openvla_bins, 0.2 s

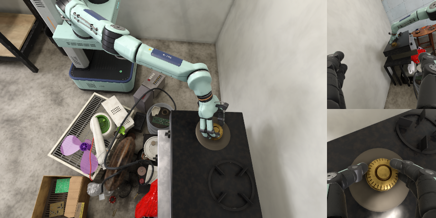R 246 90 765, 42 75 51, -62 64 -44, 55, tips 0 -40 177, 15 26 176, -15 48 179. L 55 -765 857, 34 89 -30, -89 41 19, 152, tips 0 92 177, 15 -91 178, -15 -91 178. Camera 1481, 5 -41 -91

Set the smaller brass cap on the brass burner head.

128 128 128 128 128 128 107 128 124 128 128 133 128 128 132 128 128 128 128 128 128 128 255 128 128 128 128 128 128 128 128 128
